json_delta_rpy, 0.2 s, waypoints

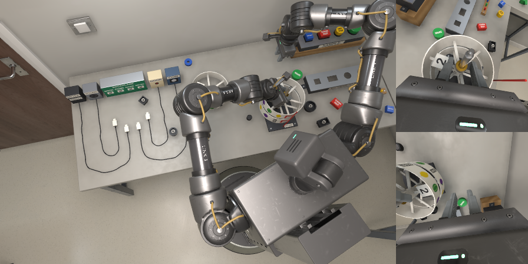R 511 -350 181, 0 0 -100, 94 -33 0, 24. L 355 -282 156, -12 -70 -71, -99 17 0, 39. Base. Camera 120 289 1269, 24 -14 -96, -51 -86 0

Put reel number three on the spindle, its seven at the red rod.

{"right": {"position": {"x": 0.0, "y": 4.8, "z": -1.0}, "rotation": {"roll": 0.0, "pitch": 0.0, "yaw": -0.5}}, "left": {"position": {"x": 0.9, "y": 4.2, "z": 3.2}, "rotation": {"roll": -0.1, "pitch": -0.1, "yaw": 0.0}}, "base": {"forward": 0.1, "left": 0.0, "turn_left": 0.0}}
